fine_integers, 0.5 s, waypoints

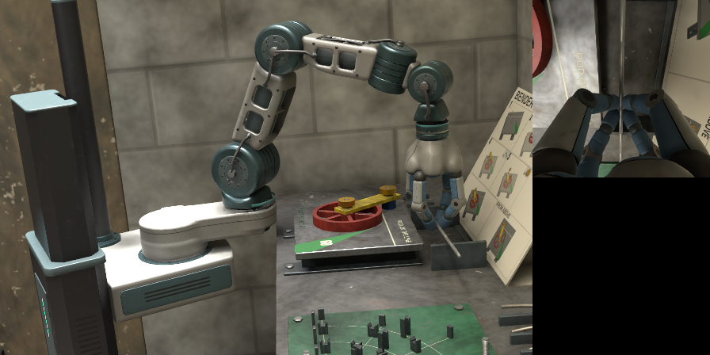R 466 -353 74, 1 0 -100, 35 -94 1, 10, tips 0 -15 157, 14 0 157, 0 14 157, -15 0 157. Base. Camera -379 -1489 572, 39 88 -27, 90 -43 -9
46637,-35339,7415,30876,5531,68,980,0,-1482,15680,1426,0,15703,0,1398,15696,-1521,0,15678,0,0,0

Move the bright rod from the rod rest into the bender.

39936,-40165,7082,30629,6888,98,0,0,-967,15432,563,0,15234,0,548,15255,-846,0,15296,7,0,1
